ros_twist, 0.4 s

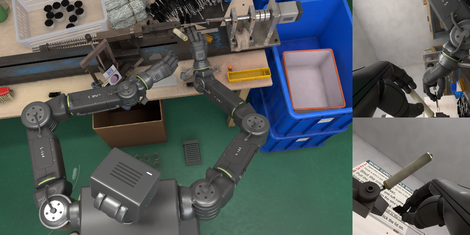R 722 -247 925, 99 16 -1, 2 -3 100, 1, tips 13 33 105, 20 47 105, 6 47 105, -8 34 53, -18 34 48. L 587 -156 964, 88 -29 -38, 13 91 -40, 26, tips 13 -20 104, 18 -58 105, 3 -59 106, -10 -59 102, -23 -61 92. Base. Camera 0 -175 1983, 34 1 -94, -8 -100 -4

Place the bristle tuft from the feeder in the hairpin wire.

right_twist: {linear: {x: 0.019, y: 0.002, z: -0.002}, angular: {x: 0.00, y: 0.00, z: -0.01}}
right_gripper: {position: 0.000}
right_thumb: {thumb_x: 0.000, thumb_y: 0.000, thumb_z: 0.000}
right_index: {index_x: 0.000, index_y: 0.000, index_z: 0.000}
right_middle: {middle_x: 0.000, middle_y: 0.000, middle_z: 0.000}
right_ring: {ring_x: 0.000, ring_y: 0.000, ring_z: 0.000}
right_little: {little_x: 0.000, little_y: 0.000, little_z: 0.000}
left_twist: {linear: {x: 0.000, y: 0.000, z: 0.000}, angular: {x: 0.00, y: 0.00, z: 0.00}}
left_gripper: {position: 0.026}
left_thumb: {thumb_x: 0.000, thumb_y: 0.000, thumb_z: 0.000}
left_index: {index_x: 0.000, index_y: 0.000, index_z: 0.000}
left_middle: {middle_x: 0.000, middle_y: 0.000, middle_z: 0.000}
left_ring: {ring_x: 0.000, ring_y: 0.000, ring_z: 0.000}
left_little: {little_x: 0.000, little_y: 0.000, little_z: 0.000}
cmd_vel: {linear: {x: 0.000, y: 0.000}, angular: {z: 0.000}}
